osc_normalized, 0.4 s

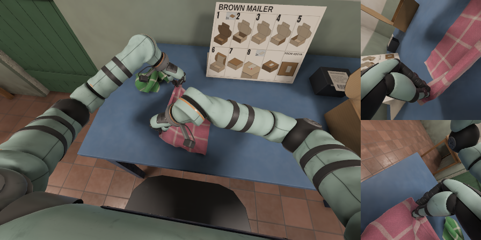R 329 111 99, 14 0 -99, -1 100 0, 0, tips 11 35 106, 17 43 106, 2 42 107. L 544 95 94, 20 0 -98, -1 100 0, 0, tips 11 -35 104, 17 -39 104, 4 -42 106. Base. Head 9 54. Camera 123 12 562, 48 9 -87, 15 -99 -2

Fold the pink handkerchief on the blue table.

[0.000, 0.183, -0.041, 0.000, 0.000, 0.000, 1.00, 0.000, 0.000, 0.000, 0.000, 0.000, 0.000, 0.000, 0.000, 0.000, -0.001, 0.178, -0.038, 0.000, 0.000, 0.000, 1.00, 0.000, 0.000, 0.000, 0.000, 0.000, 0.000, 0.000, 0.000, 0.000, 0.000, 0.000, 0.000, 0.000, 0.000]
